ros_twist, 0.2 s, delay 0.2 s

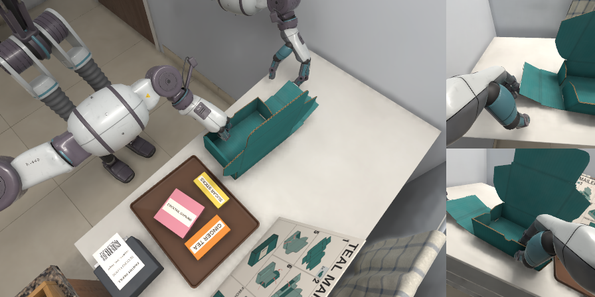R 655 88 45, 11 25 -96, 99 -15 7, 0, tips 24 48 152, 30 66 154, 7 63 154. L 723 378 43, -9 -49 -87, -97 -14 18, 55, tips 21 -20 153, 30 -96 155, 6 -95 155. Base. Camera 914 -289 820, -25 37 -89, 83 55 0

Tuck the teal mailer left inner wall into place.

right_twist: {linear: {x: 0.000, y: 0.000, z: 0.000}, angular: {x: 0.00, y: 0.00, z: 0.00}}
right_gripper: {position: 0.000}
right_thumb: {thumb_x: 0.000, thumb_y: 0.000, thumb_z: 0.000}
right_index: {index_x: 0.000, index_y: 0.000, index_z: 0.000}
right_middle: {middle_x: 0.000, middle_y: 0.000, middle_z: 0.000}
left_twist: {linear: {x: 0.000, y: 0.000, z: 0.000}, angular: {x: 0.00, y: 0.00, z: 0.00}}
left_gripper: {position: 0.055}
left_thumb: {thumb_x: 0.000, thumb_y: 0.000, thumb_z: 0.000}
left_index: {index_x: 0.000, index_y: 0.000, index_z: 0.000}
left_middle: {middle_x: 0.000, middle_y: 0.000, middle_z: 0.000}
cmd_vel: {linear: {x: 0.000, y: 0.000}, angular: {z: 0.00}}
